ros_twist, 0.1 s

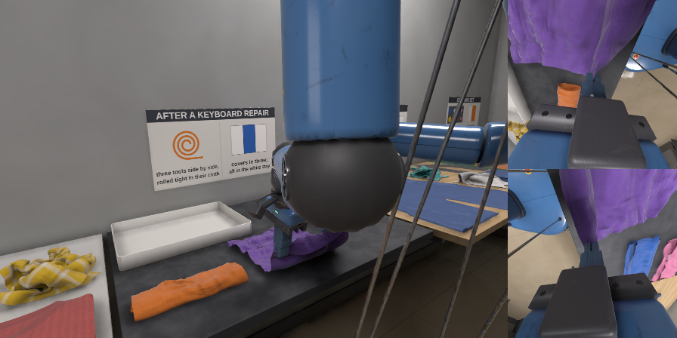R 318 -116 112, 17 -1 -99, 99 -2 17, 2. L 341 78 77, 17 -1 -99, -99 1 -17, 3. Base. Camera -125 424 388, 84 -50 -20, -52 -85 -4

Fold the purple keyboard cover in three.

right_twist: {linear: {x: -0.110, y: 0.004, z: -0.086}, angular: {x: -0.01, y: 0.11, z: -0.02}}
right_gripper: {position: 0.003}
left_twist: {linear: {x: -0.087, y: 0.003, z: -0.064}, angular: {x: 0.00, y: 0.12, z: 0.00}}
left_gripper: {position: 0.003}
cmd_vel: {linear: {x: 0.000, y: 0.000}, angular: {z: 0.00}}
